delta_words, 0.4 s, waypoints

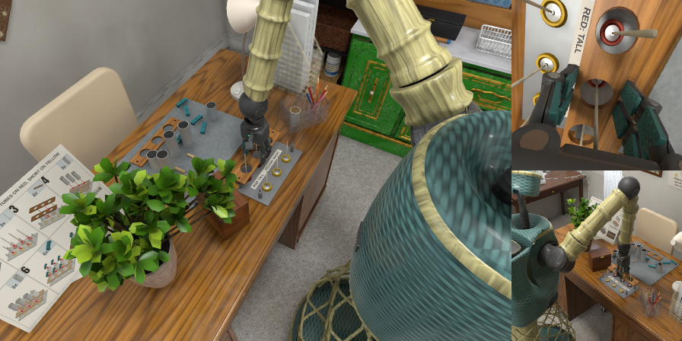R -20 869 720, 2 100 3, -86 0 50, 55. Base. Camera 942, -2 80 59, 100 3 0

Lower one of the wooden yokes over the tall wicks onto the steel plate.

R left 1 down 14 cw 1 close 10 B500500500
